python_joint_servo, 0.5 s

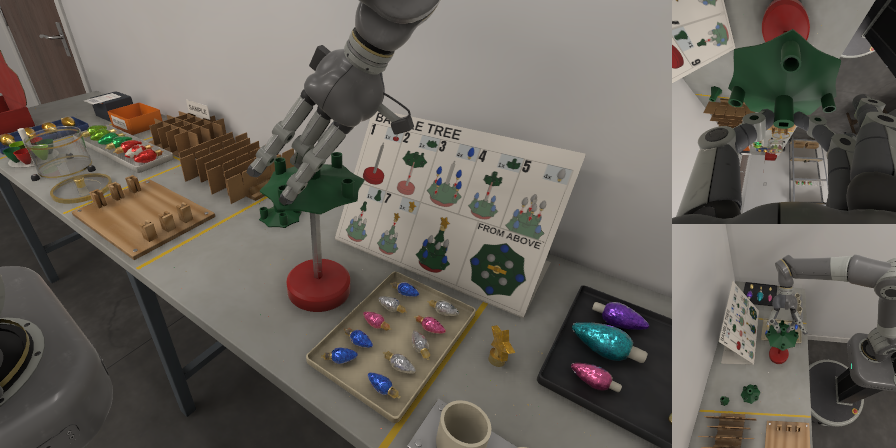R joints -15 24 -38 98 8 102 103, 547 -4 290, -10 49 -87, -98 -19 1, 22, tips 0 -24 175, 30 98 175, 0 22 178, -30 102 174. Torso joints 744. Base. Camera 127 -452 571, 60 57 -56, 68 -73 -2
arm.servo_j([-0.264, 0.417, -0.670, 1.715, 0.132, 1.773, 1.799])
arm.gripper.move(0.022)
arm.move_thumb(0.000, -0.024, 0.175)
arm.move_index(0.030, 0.098, 0.175)
arm.move_middle(0.000, 0.022, 0.178)
arm.move_ring(-0.030, 0.102, 0.174)
torso.move(0.744)
base.move(0.000, 0.000, 0.000)

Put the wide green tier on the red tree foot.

arm.servo_j([-0.257, 0.461, -0.661, 1.728, 0.165, 1.734, 1.780])
arm.gripper.move(0.008)
arm.move_thumb(0.000, -0.013, 0.172)
arm.move_index(0.030, 0.097, 0.176)
arm.move_middle(0.000, 0.005, 0.171)
arm.move_ring(-0.030, 0.108, 0.170)
